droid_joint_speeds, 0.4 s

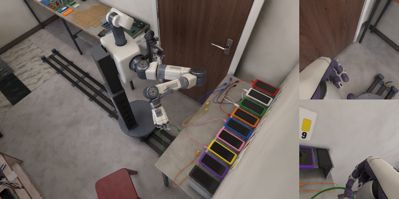R joints 92 47 68 140 -54 -96 -64, -30 -615 1123, 9 -30 -95, -38 -89 25, 0, tips 17 36 107, 20 49 108, 7 45 63, -10 43 56, -22 41 51. L joints 15 27 -27 126 52 -96 54, 365 63 866, -51 -44 -74, -86 21 46, 14, tips 17 -26 106, 17 -67 108, 7 -43 74, -10 -40 66, -21 -39 60. Torso joints 689. Base. Camera -281 -982 2104, 23 50 -84, 83 -56 -10

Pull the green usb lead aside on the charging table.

[-0.26, -0.50, -0.01, -0.14, -0.22, 0.63, 0.85, 1.00, -0.001, -0.009, 0.005, -0.002, 0.005, 0.006, 0.000, -0.003, 0.005, 0.000, -0.003, 0.004, -0.001, 0.000, 0.002, 0.00, 0.00, 0.00, 0.00, 0.00, 0.00, 0.00, 0.85, 0.000, 0.000, 0.000, 0.000, 0.000, 0.000, 0.000, 0.000, 0.000, 0.000, 0.000, 0.000, 0.000, 0.000, 0.000, 0.000, 0.000, 0.000, 0.000]
